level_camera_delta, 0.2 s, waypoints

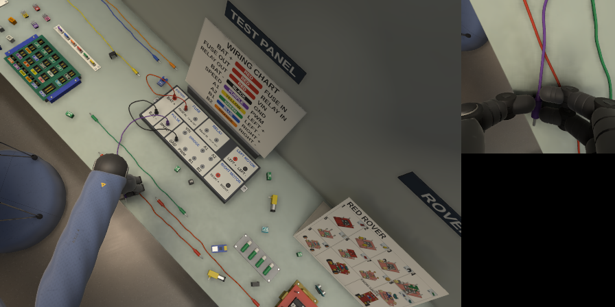R -200 1261 228, 1 100 1, 94 -1 35, 4, tips 0 -15 158, 15 11 160, -15 12 160. Base. Camera 1277, 14 94 30, 99 -15 0

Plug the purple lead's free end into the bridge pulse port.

R510461509505503499496t500505498i500496498m500496498 B500500500
